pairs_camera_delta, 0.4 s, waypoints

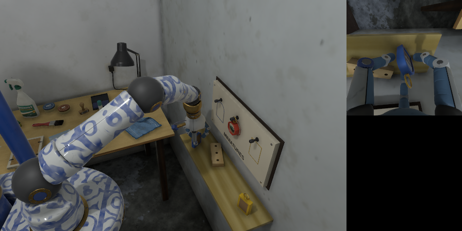R 106 100 1121, 15 70 70, 17 -71 68, 45, tips 0 -31 146, 27 15 146, -26 14 146. Base. Camera 820, -4 -79 -62

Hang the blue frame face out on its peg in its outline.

position x=-2 y=-9 z=-9 rotation rx=+0.0 ry=+0.1 rz=+0.0 grip=+7 thumb thumb_x=+0 thumb_y=-2 thumb_z=+0 index index_x=+3 index_y=+2 index_z=+1 middle middle_x=-3 middle_y=+2 middle_z=+0 | base forward=+0 left=+0 turn_left=+0.0
